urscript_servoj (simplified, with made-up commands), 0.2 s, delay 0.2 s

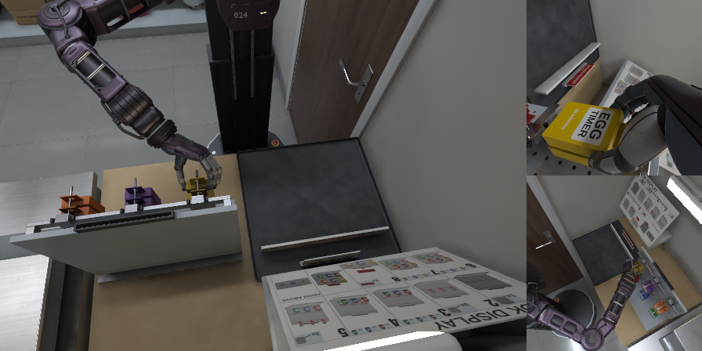R joints 86 62 -89 97 103 -34 -76, 586 -206 1179, 69 -3 -72, 4 100 0, 49, tips 13 9 105, 18 70 105, 3 70 106, -10 63 102, -23 65 92. Torso joints 829. Base. Camera 887 -150 1768, -44 13 -89, 21 98 4
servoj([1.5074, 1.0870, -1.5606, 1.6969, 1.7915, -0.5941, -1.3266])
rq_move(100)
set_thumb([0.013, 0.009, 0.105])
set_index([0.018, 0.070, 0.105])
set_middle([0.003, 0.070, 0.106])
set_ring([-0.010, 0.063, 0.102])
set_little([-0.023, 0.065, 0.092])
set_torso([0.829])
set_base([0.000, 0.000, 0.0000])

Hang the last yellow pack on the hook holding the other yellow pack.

rq_move(54)
set_thumb([0.013, 0.000, 0.105])
set_index([0.018, 0.079, 0.105])
set_middle([0.003, 0.079, 0.106])
set_ring([-0.011, 0.077, 0.102])
set_little([-0.023, 0.078, 0.091])
set_base([0.000, 0.000, 0.0001])
